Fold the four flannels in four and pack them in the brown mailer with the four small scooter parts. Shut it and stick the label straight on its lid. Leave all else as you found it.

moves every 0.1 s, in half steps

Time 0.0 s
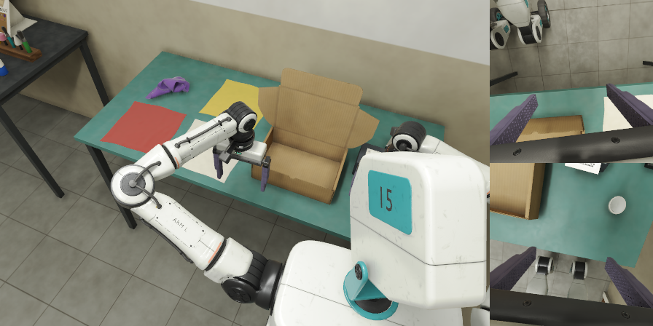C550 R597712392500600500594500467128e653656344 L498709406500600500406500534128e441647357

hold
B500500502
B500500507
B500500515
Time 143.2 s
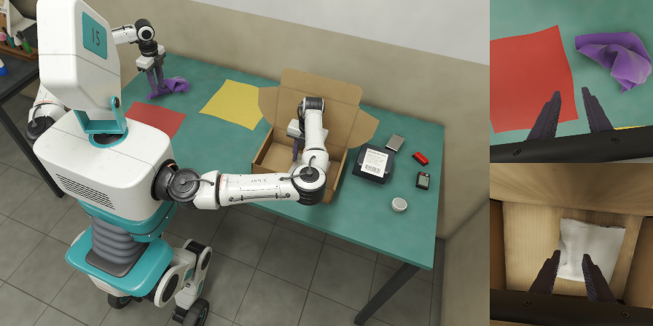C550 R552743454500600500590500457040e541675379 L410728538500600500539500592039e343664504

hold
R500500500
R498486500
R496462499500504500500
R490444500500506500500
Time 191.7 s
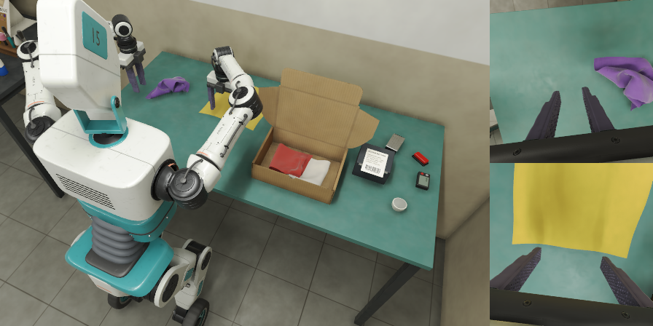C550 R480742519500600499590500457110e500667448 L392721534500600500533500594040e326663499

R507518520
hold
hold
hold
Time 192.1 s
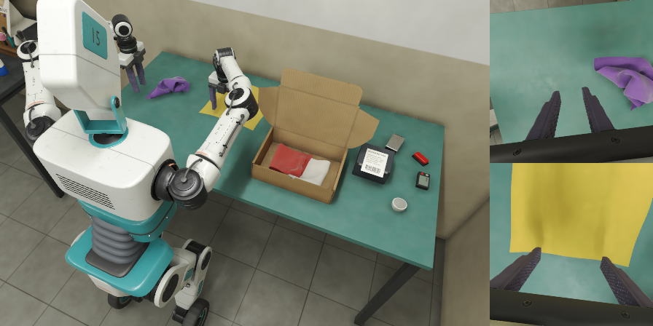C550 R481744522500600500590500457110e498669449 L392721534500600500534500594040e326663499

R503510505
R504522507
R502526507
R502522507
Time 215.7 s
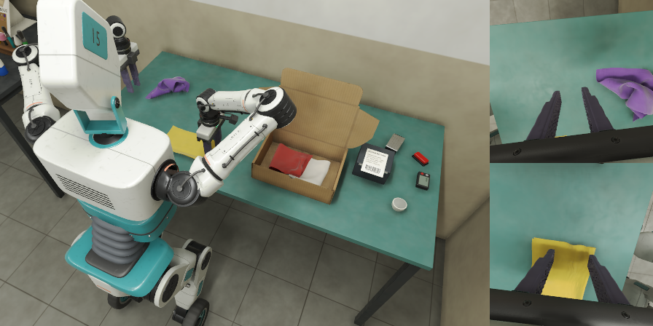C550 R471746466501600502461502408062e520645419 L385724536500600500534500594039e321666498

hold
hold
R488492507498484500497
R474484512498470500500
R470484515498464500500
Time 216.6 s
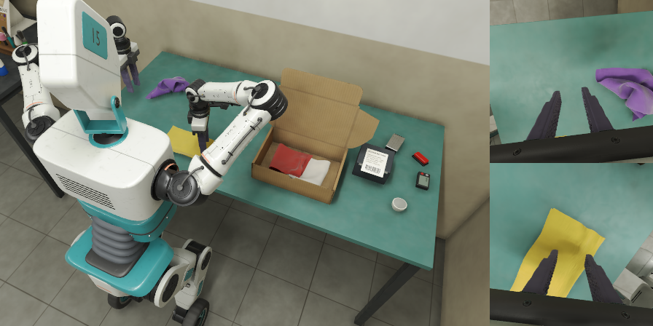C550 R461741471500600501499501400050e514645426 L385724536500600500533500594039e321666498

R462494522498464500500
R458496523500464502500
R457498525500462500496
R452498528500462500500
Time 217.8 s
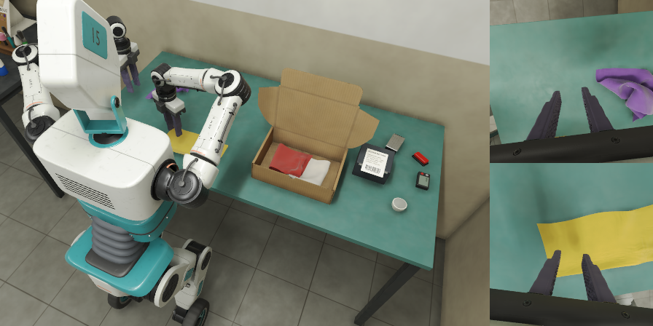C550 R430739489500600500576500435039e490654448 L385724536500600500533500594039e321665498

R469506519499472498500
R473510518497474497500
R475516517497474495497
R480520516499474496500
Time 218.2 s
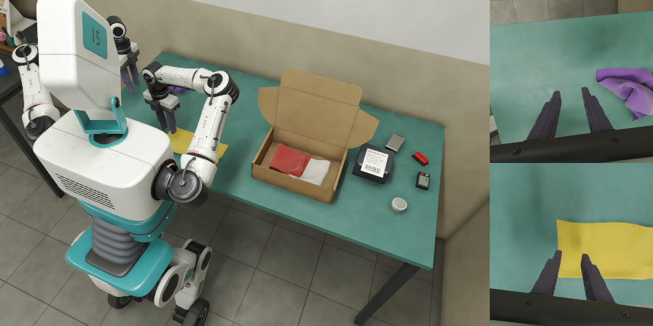C550 R424742493503600498587496452036e482658452 L385724536500600500533500594039e321666498

R482520514499476496500
R489512510500486498500
hold
hold
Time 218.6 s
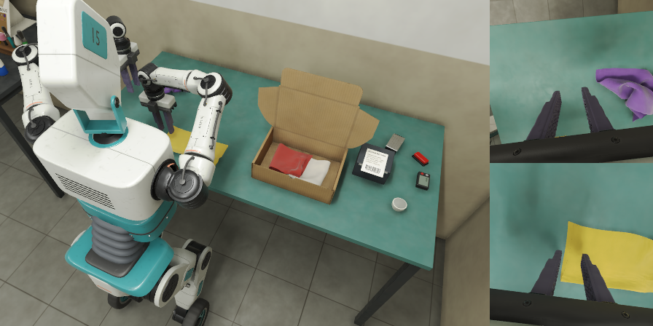C550 R422744495505600498592494462036e478660454 L385724536500600500534500594039e321666498

R502514500
R502526500
R502528499
R502522500
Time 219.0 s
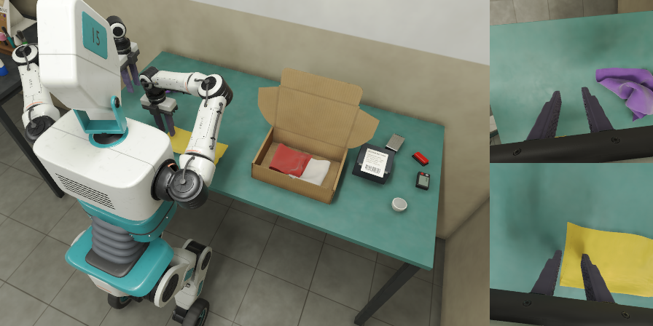C550 R422749495505600498592495462036e478662454 L385724536500600500534500594039e321666498

R500520500
R500516500
R500512500
R500508500
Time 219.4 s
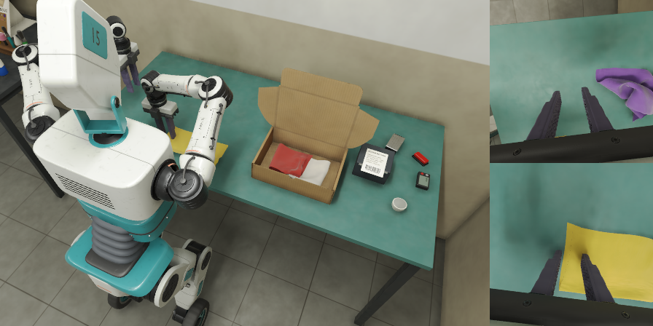C550 R422752495505600498592495462036e478664455 L385724536500600500533500594039e321666498

hold
R500502500500500500496
hold
hold
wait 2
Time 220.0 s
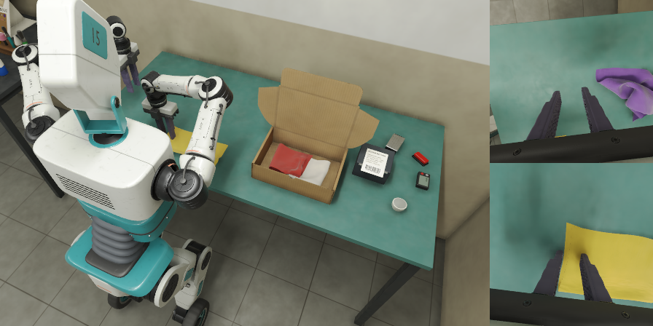C550 R422753495505600498592495462032e478664455 L385724536500600500533500594039e321666498

R500502500500500500497
hold
hold
R500502500500500500497
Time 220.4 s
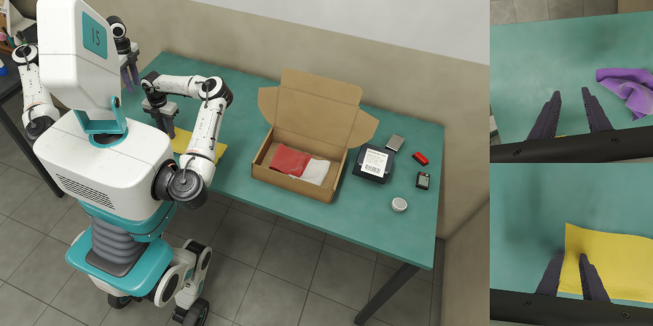C550 R422753495505600498592495462029e478664455 L385724536500600500533500594039e321666498

R502502499498500500500
R504502499499500498494
R504502499
R504502499500500498496
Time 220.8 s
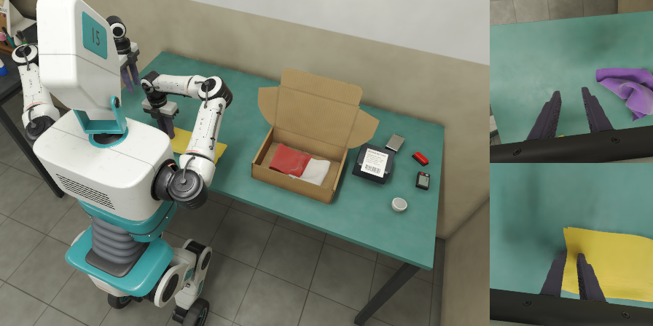C550 R423753495506600498592494462021e478664455 L385724536500600500533500594039e321666498

R507502498
R507502498500500500493
R507502498
R505502497500500500497
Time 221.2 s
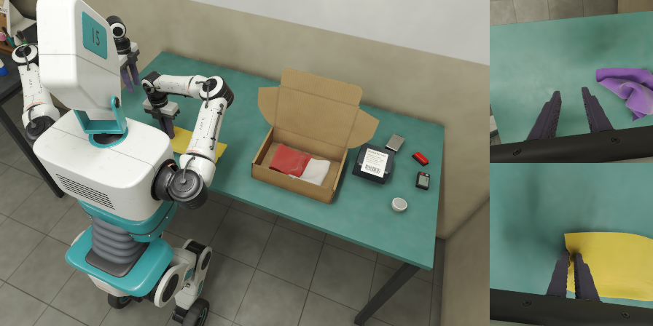C550 R424752494506600498592493462011e479664455 L385724536500600500534500594039e321666498

R505502497
R504502499500500500497
R506502499
R506502499
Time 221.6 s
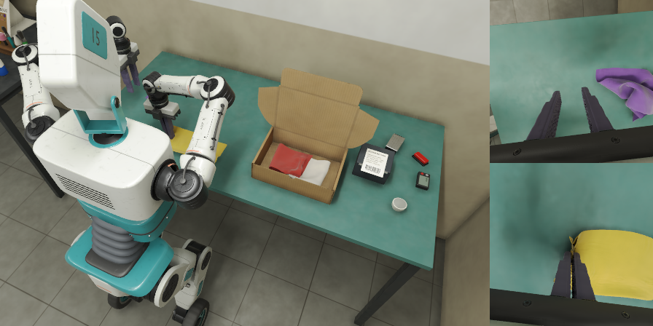C550 R425752494506600498592493462003e480664454 L385724536500600500533500594039e321666498

R507502498
hold
R504502499500500500490
hold
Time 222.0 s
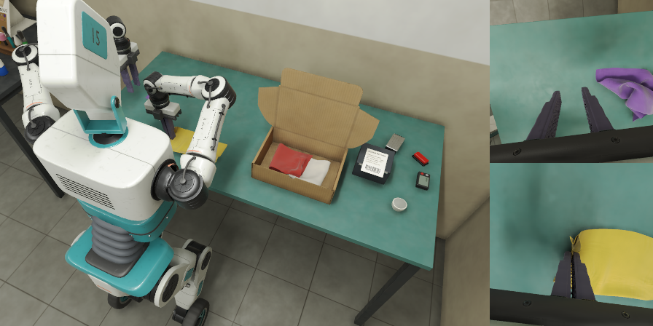C550 R425752493506600498592493462003e481664454 L385724536500600500533500594039e321666498

hold
hold
hold
R502490500
R502476500500500502500
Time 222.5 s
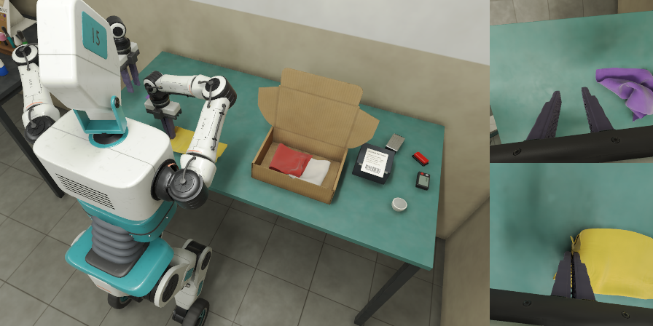C550 R426751493506600498592493462003e481663454 L385724536500600500533500594039e321666498

R504468499501500504500
R507466498
R507464498501502502500e509474490
R507460498
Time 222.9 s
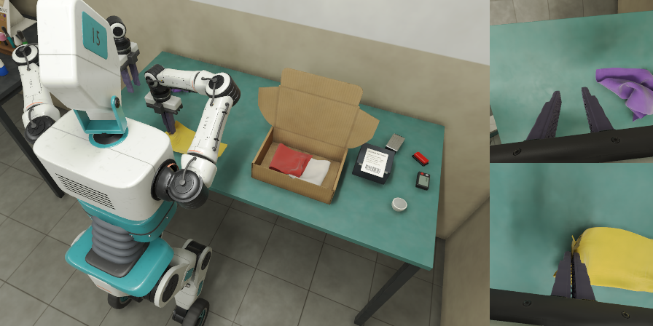C550 R427743493504600499592496461003e484659452 L385724536500600500533500594039e321666498

R511458496500502502500
R512458495
R509474496
R503490497500500500500
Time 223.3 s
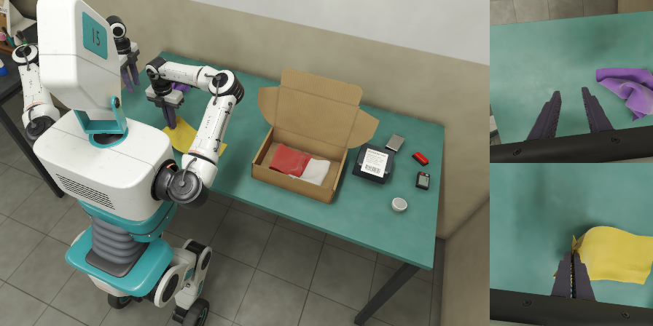C550 R429736492503600498592497461003e486655449 L385724536500600500533500594039e321666498

hold
hold
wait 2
R511478496
R523454489501500502500
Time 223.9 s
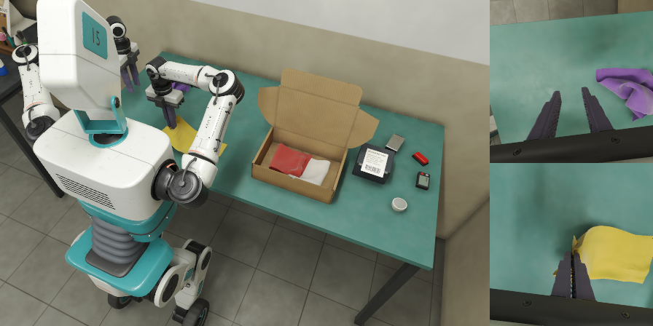C550 R430734492503600499592497461003e487654449 L385724536500600500533500594039e321666498

R530440485
R533440483
R535438484
R537438482500502502500
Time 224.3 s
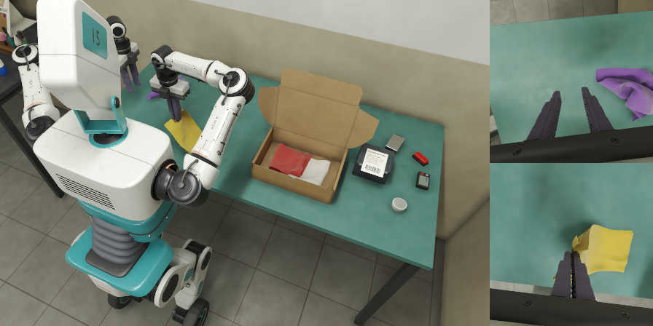C550 R437721488502600500592498461003e495648443 L385724536500600500534500594039e321666498

R540438481e531470464
R542440481
R541442483500500500500
R541446485
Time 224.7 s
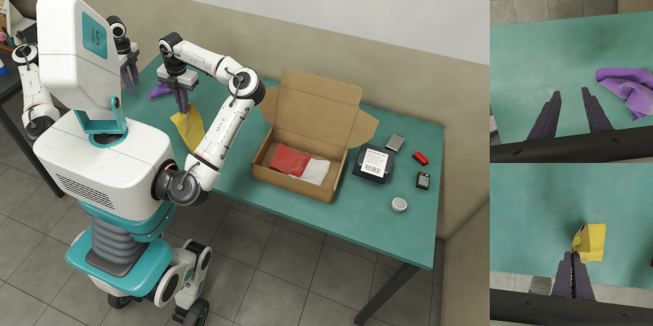C550 R446708484500600500592500460003e502642435 L385724536500600500533500594039e321666498

R539448485
R538448486
R540446489
R540448489
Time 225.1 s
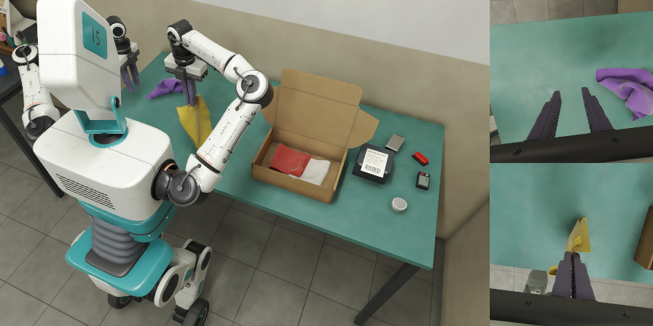C550 R454696481500600500592500460003e507640429 L385724536500600500533500594039e321666498

R542450487e515484471
R542450487500500500500e513484470
R544454488
R546458488
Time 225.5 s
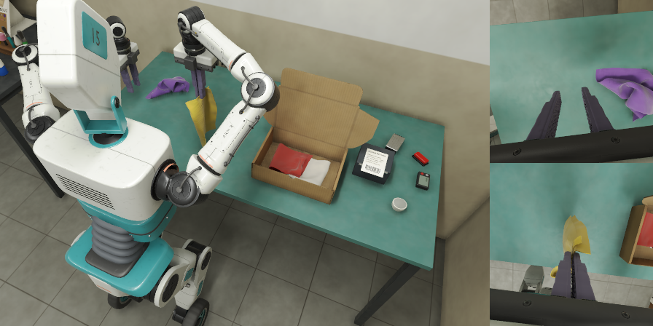C550 R464685479500600500592500460003e510637423 L385724536500600500533500594039e321666498

R550462489
R550468487e513488470
R552474488e511482464
R556476489e509482461
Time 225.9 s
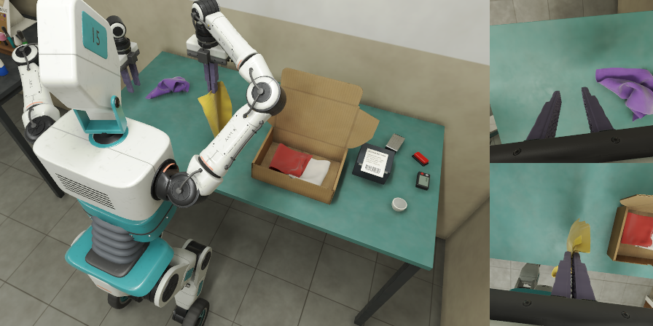C550 R475678476500600500592500460003e513635416 L385724536500600500533500594039e321665498

R562480492e508486465
R563482493e511492470
R566482491e509492471
R570484492e508494473
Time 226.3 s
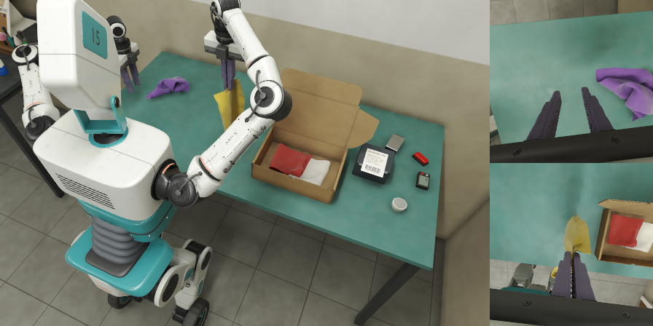C550 R489674474500600500592500460003e516632409 L385724536500600500533500594039e321666498

R573488495e513504480
R571494496e515510487
R544498496
hold
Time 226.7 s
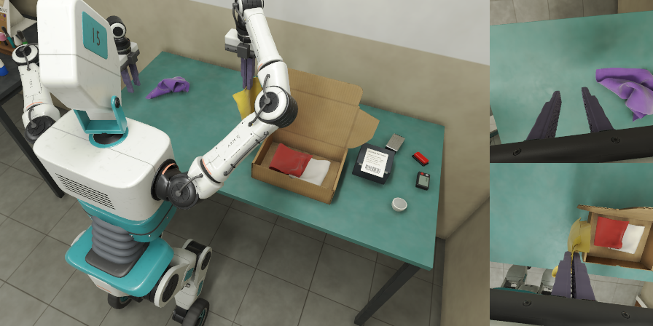C550 R502672473500600500592500460003e518634406 L385724536500600500533500594039e321666498

hold
hold
hold
hold
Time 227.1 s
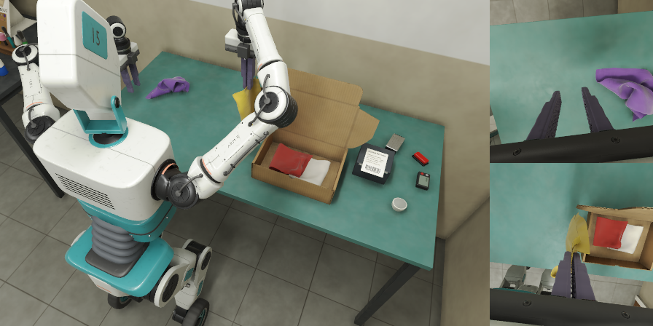C550 R502672473500600500592500460003e518634406 L385724536500600500533500594039e321666498

hold
hold
hold
hold
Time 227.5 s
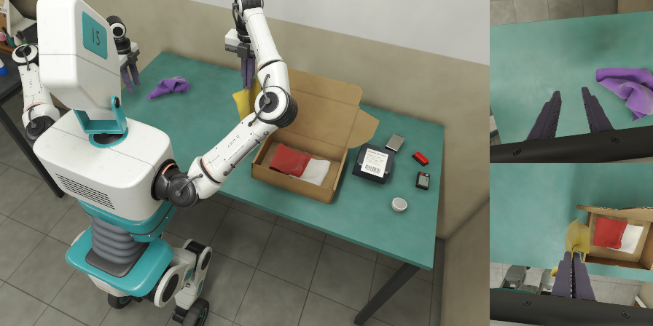C550 R502672473500600500592500460003e518634406 L385724536500600500533500594039e321666498

hold
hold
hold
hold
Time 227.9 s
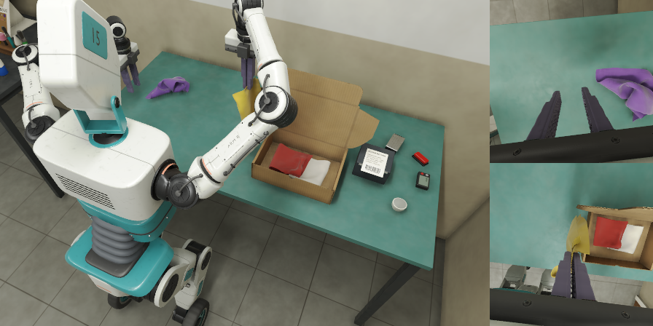C550 R502672473500600500592500460003e518634406 L385724536500600500534500594039e321666498

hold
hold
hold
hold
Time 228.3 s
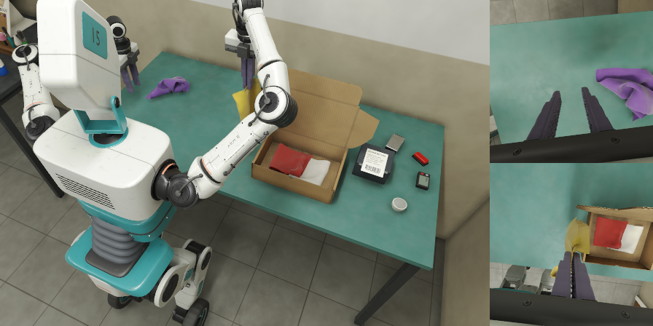C550 R502672473500600500592500460003e518634406 L385724536500600500534500594039e321666498

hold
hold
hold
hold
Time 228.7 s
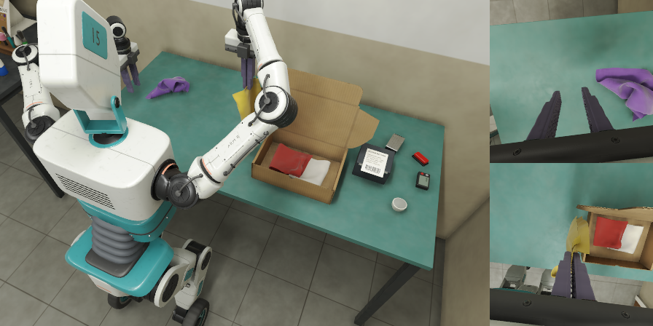C550 R502672473500600500592500460003e518634406 L385724536500600500533500594039e321666498

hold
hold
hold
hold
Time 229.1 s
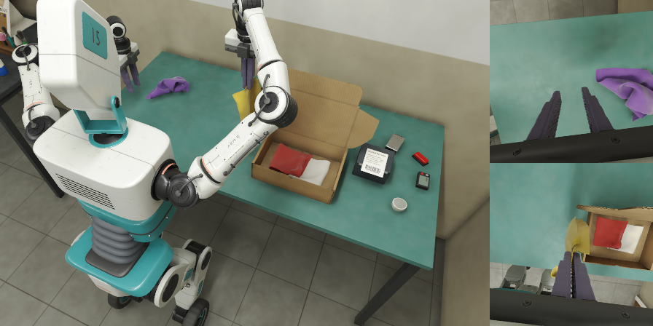C550 R502672473500600500592500460003e518634406 L385724536500600500533500594039e321666498

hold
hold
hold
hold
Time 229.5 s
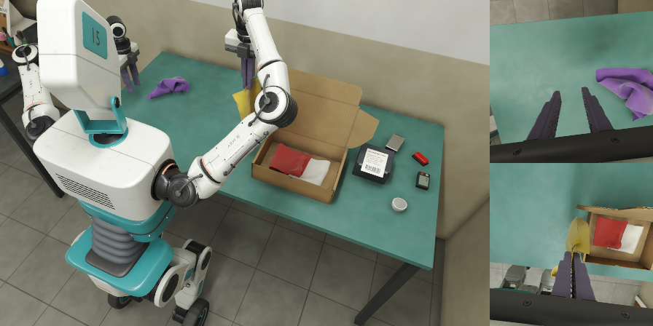C550 R502672473500600500592500460003e518634406 L385724536500600500533500594039e321666498

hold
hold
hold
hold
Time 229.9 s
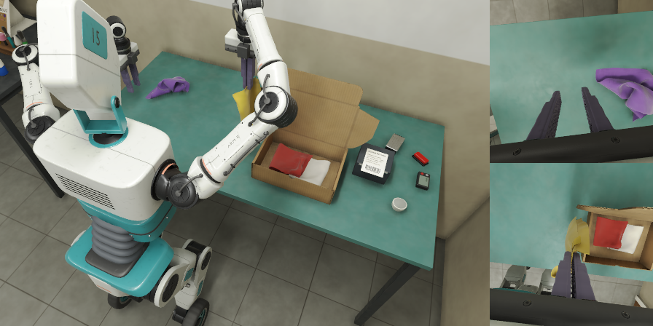C550 R502672473500600500592500460003e518634406 L385724536500600500533500594039e321666498

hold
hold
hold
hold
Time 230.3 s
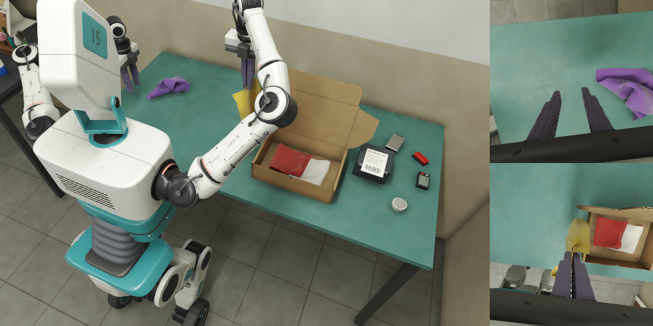C550 R502672473500600500592500460003e518634406 L385724536500600500533500594039e321666498

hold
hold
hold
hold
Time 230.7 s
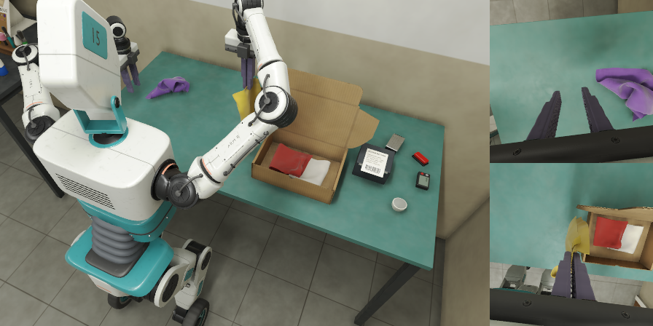C550 R502672473500600500592500460003e518634406 L385724536500600500533500594039e321666498

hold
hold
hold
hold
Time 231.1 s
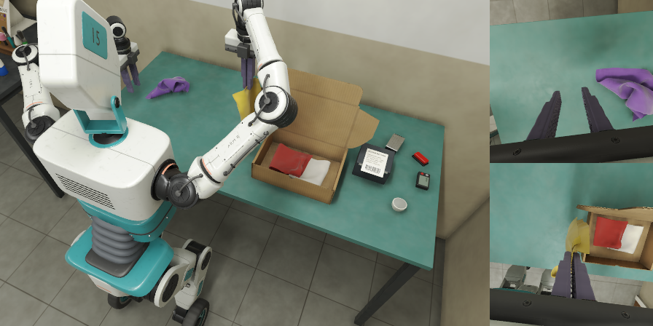C550 R502672473500600500592500460003e518634406 L385724536500600500533500594039e321666498

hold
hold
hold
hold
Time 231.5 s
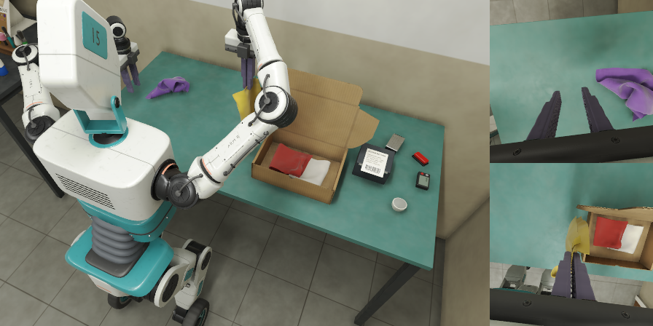C550 R502672473500600500592500460003e518634406 L385724536500600500533500594039e321666498

R502498500
R507494496
R514492491
R519492488
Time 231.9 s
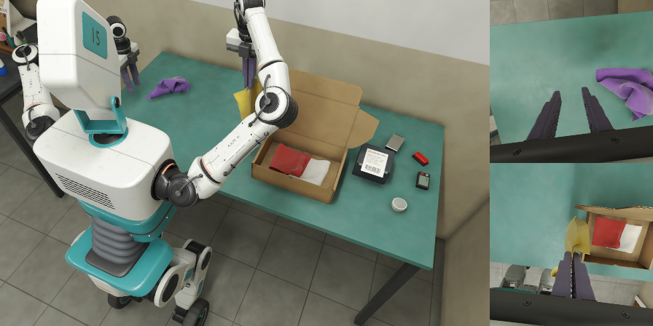C550 R504671472500600500592500460003e519634405 L385724536500600500533500594039e321666498

R522494487e502494482
R527498484e502490476
R531500481e506498477
R538504478e513508479
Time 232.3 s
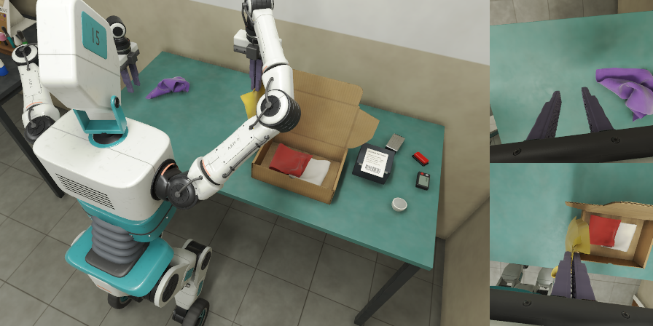C550 R509670469500600500592500460003e520633401 L385724536500600500533500594039e321666498

R542506479e517512479
R542508477e517512479 L500498500
R542508477e515512479
R540508481
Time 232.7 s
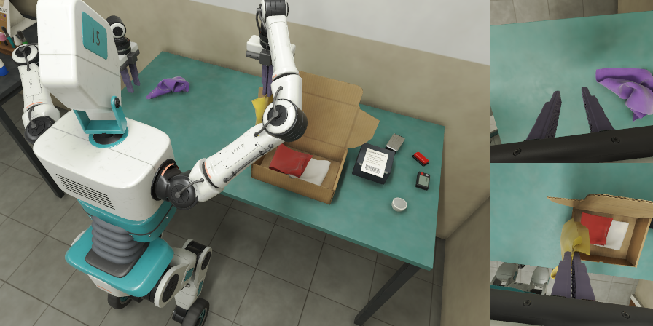C550 R519672464500600500592500460003e523636396 L385724536500600500534500594039e321666498

R535510484
R528512486
R523514489
R521516491
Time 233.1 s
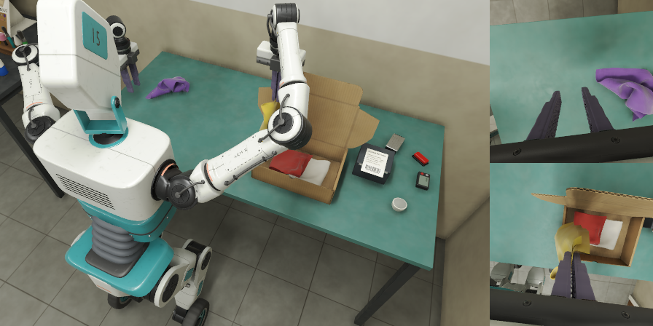C550 R525674461500600500592500460003e526639393 L385724536500600500533500594039e321666498

R518520492500502500500
R518524492
R516526492
R516526494
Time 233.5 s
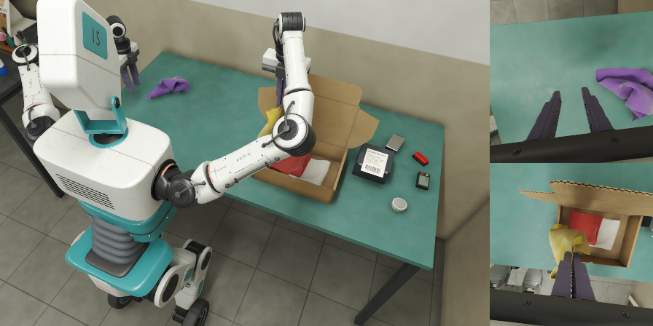C550 R529679459500600500591500459003e529642390 L385724536500600500533500594039e321666498

R516526494
R516526494
R516524494
R516522494500502500500e506508491
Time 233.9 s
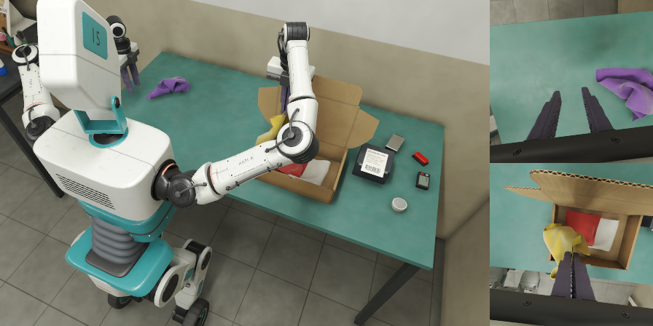C550 R533685458500600500591500459003e531645388 L385724536500600500533500594039e321666498

R516522494e505506489
R516520492
R518518492
R520516493
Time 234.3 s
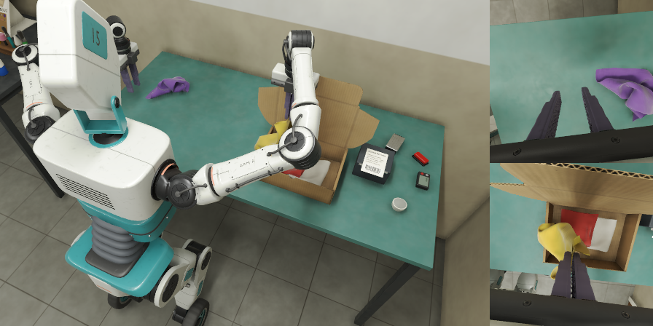C550 R537689456500600500591500458003e532647385 L385724536500600500533500594039e321666498

R520514493
R522514493500502500500
R525512491500504500500
R527512490500504500500
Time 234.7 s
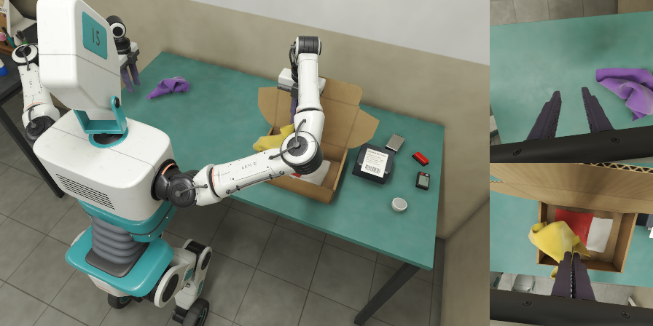C550 R541693454500600500590500457003e534650384 L385724536500600500533500594039e321666498

R527512490500504500500
R527512490500506500500
R529510490500506500500
R531510489500504500500
